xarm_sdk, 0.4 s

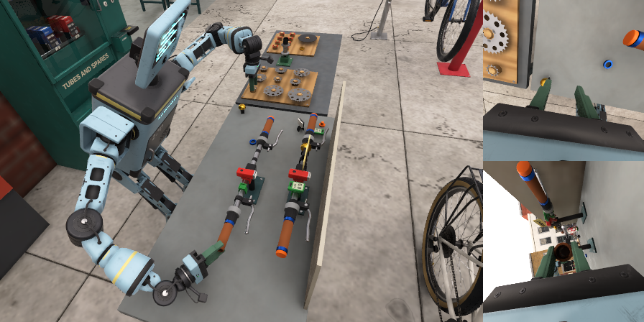R 550 -454 130, 51 86 0, -1 0 -100, 30. L 430 378 221, 0 -1 -100, 1 -100 1, 46. Base. Camera 801 -831 987, -25 65 -72, 95 30 -6
right.set_servo_cartesian([549.8, -454.2, 129.9, -90.1, 0.5, -31.0])
right.set_gripper_position(235)
left.set_servo_cartesian([430.3, 377.5, 220.9, 179.6, -0.3, 0.6])
left.set_gripper_position(357)
base.move(0.0, 0.0, 0.0)

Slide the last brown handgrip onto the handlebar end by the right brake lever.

right.set_servo_cartesian([548.9, -442.4, 130.8, -90.1, 0.5, -31.0])
right.set_gripper_position(0)
base.move(0.0, 0.1, 0.0)
